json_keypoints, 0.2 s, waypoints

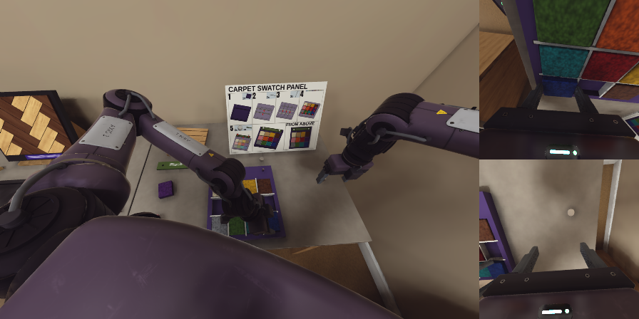R 489 -176 941, 0 0 -100, 44 -90 0, 84. L 295 -13 868, 20 -46 -87, 90 44 -3, 63. Base. Head 22 55. Camera 123 26 1436, 54 22 -82, 37 -93 0
{"right": {"points": [489.7, -175.9, 1061.1, 466.7, -129.1, 941.3, 512.0, -222.2, 941.0]}, "left": {"points": [271.0, 42.4, 972.0, 332.4, 5.4, 867.0, 257.4, -31.1, 869.2]}, "base": [0.0, 0.0, 0.000], "head": [0.380, 0.952]}

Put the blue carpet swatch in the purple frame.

{"right": {"points": [489.7, -175.4, 1061.8, 466.8, -128.4, 942.0, 512.2, -221.5, 941.6]}, "left": {"points": [270.9, 37.4, 969.4, 327.8, 1.0, 863.9, 263.5, -30.4, 864.4]}, "base": [-0.2, -0.1, 0.000], "head": [0.376, 0.952]}
